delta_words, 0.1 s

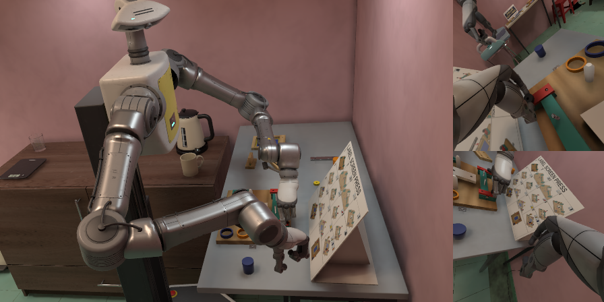R 89 770 815, 0 100 0, 76 0 65, 17, tips 16 27 122, 17 75 123, 7 47 80, -11 43 71. L 113 862 1127, 1 100 0, 19 0 98, 10, tips 17 -33 122, 18 -70 123, 7 -48 70, -11 -46 62. Base. Camera 922, -5 45 89, 99 11 0

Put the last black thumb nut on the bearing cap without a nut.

R right 0t501501500i500500500m500500500r500500500 L left 1 up 2 cw 20 tipleft 1 close 10t499490497i502510496m500500499r500500499 B500500500
